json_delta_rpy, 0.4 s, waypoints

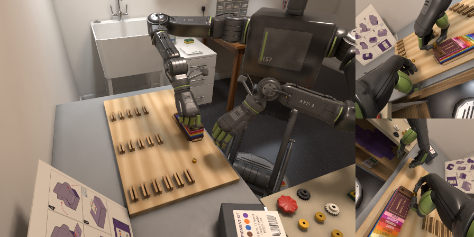R 424 -218 84, 0 0 -100, 64 77 0, 3, tips 17 33 106, 20 58 108, 6 45 63, -10 43 56, -22 42 51. L 430 -89 88, -9 -11 -99, -80 61 0, 35, tips 15 -22 125, 21 -71 125, 4 -72 126, -12 -73 122, -27 -75 109. Base. Camera 1046 66 618, -71 -39 -59, -48 88 0

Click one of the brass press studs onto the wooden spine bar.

{"right": {"position": {"x": -0.9, "y": 0.3, "z": -1.2}, "grip": 0.00, "thumb": {"thumb_x": 1.2, "thumb_y": 9.9, "thumb_z": -4.9}, "index": {"index_x": 0.9, "index_y": -11.0, "index_z": -6.9}, "middle": {"middle_x": 0.0, "middle_y": 0.0, "middle_z": -0.1}, "ring": {"ring_x": 0.0, "ring_y": 0.5, "ring_z": -0.6}, "little": {"little_x": 0.4, "little_y": 0.1, "little_z": 0.7}}, "left": {"position": {"x": -0.1, "y": 0.0, "z": 0.0}, "grip": 0.37, "thumb": {"thumb_x": 0.1, "thumb_y": 0.3, "thumb_z": 0.1}, "index": {"index_x": 0.0, "index_y": -0.3, "index_z": 0.4}, "middle": {"middle_x": 0.0, "middle_y": 0.1, "middle_z": 0.0}, "ring": {"ring_x": 0.0, "ring_y": -0.3, "ring_z": 0.0}, "little": {"little_x": 0.1, "little_y": 0.1, "little_z": 0.0}}, "base": {"forward": -0.1, "left": -0.1, "turn_left": 0.0}}
